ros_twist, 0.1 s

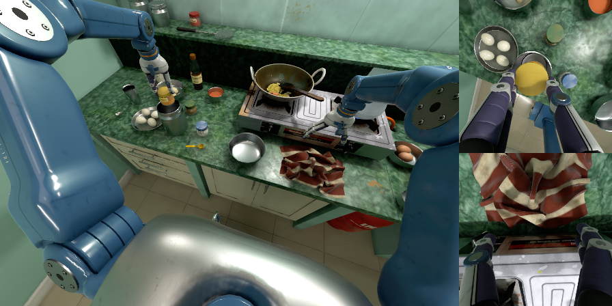R 659 -225 942, 0 0 -100, 0 100 0, 126, tips 0 -75 146, 12 74 147, -12 74 147. L 616 473 1059, 13 9 -99, 34 -94 -4, 48, tips 0 26 157, 12 -40 157, -12 -38 158. Camera 145 23 1465, 51 18 -84, 32 -95 -1

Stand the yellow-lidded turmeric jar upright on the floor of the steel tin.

right_twist: {linear: {x: 0.000, y: 0.000, z: 0.000}, angular: {x: 0.00, y: 0.00, z: 0.00}}
right_gripper: {position: 0.126}
right_thumb: {thumb_x: 0.000, thumb_y: 0.000, thumb_z: 0.000}
right_index: {index_x: 0.000, index_y: 0.000, index_z: 0.000}
right_middle: {middle_x: 0.000, middle_y: 0.000, middle_z: 0.000}
left_twist: {linear: {x: -0.016, y: 0.013, z: 0.001}, angular: {x: 0.00, y: 0.00, z: 0.00}}
left_gripper: {position: 0.034}
left_thumb: {thumb_x: 0.000, thumb_y: -0.008, thumb_z: -0.010}
left_index: {index_x: 0.000, index_y: 0.000, index_z: 0.000}
left_middle: {middle_x: 0.000, middle_y: 0.000, middle_z: 0.000}
